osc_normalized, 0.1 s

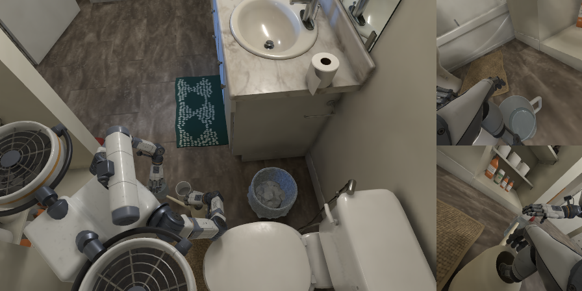R 250 -30 179, -10 19 -98, -46 86 22, 44, tips 14 18 124, 22 79 125, 4 77 125, -12 74 121, -27 78 110. L 206 251 208, -17 19 -97, 75 67 0, 96, tips 15 25 115, 21 -120 114, 4 -121 115, -13 -123 111, -28 -116 93. Camera 33 -455 1645, 36 33 -87, 64 -77 -3

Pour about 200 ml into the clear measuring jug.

[0.000, -0.001, 0.013, -0.058, -0.022, -0.007, 0.09, 0.000, 0.000, 0.000, 0.000, 0.000, 0.000, 0.000, 0.000, 0.000, 0.000, 0.000, 0.000, 0.000, 0.000, 0.000, 0.000, 0.000, 0.000, 0.000, 0.000, 0.000, -1.00, 0.000, -0.028, 0.015, 0.000, 0.017, 0.015, 0.000, 0.010, 0.004, 0.000, 0.000, 0.000, 0.000, 0.000, 0.000]
